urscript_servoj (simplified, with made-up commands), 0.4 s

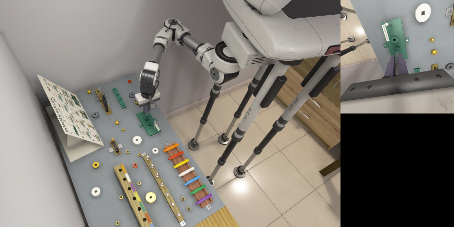R joints 74 88 -92 136 -93 90 -42, 576 -36 101, 0 0 -100, 97 23 0, 8. Torso joints 589. Base. Camera 761 652 1056, -25 -54 -81, -95 29 10
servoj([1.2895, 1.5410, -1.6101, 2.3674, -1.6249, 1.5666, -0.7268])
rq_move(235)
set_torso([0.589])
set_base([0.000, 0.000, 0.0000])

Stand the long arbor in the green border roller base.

servoj([1.2896, 1.5316, -1.6354, 2.3667, -1.6496, 1.5558, -0.7265])
rq_move(255)
set_base([0.000, 0.000, -0.0001])
